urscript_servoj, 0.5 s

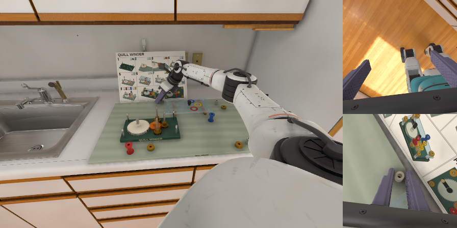R joints 83 62 -84 46 -76 57 -29, 638 -591 35, 56 7 -83, 12 -99 0, 24. L joints 142 48 -104 117 131 -97 67, 319 192 244, 0 0 -100, 0 -100 0, 128. Torso joints 381. Base. Head -51 35. Camera 125 -69 442, 51 -64 -57, -78 -62 0
servoj([1.4523, 1.0822, -1.4729, 0.7967, -1.3324, 0.9886, -0.4984]) # right
rq_move(207) # right
servoj([2.4725, 0.8408, -1.8210, 2.0434, 2.2915, -1.6998, 1.1743]) # left
rq_move(0) # left
set_torso([0.381])
set_base([0.000, 0.000, 0.0000])
set_head([-0.8968, 0.6096])

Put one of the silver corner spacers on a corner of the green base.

servoj([1.4892, 1.1413, -1.4894, 0.9165, -1.3861, 0.9948, -0.3891]) # right
rq_move(255) # right
servoj([2.4737, 0.8423, -1.8204, 2.0454, 2.2922, -1.7000, 1.1752]) # left
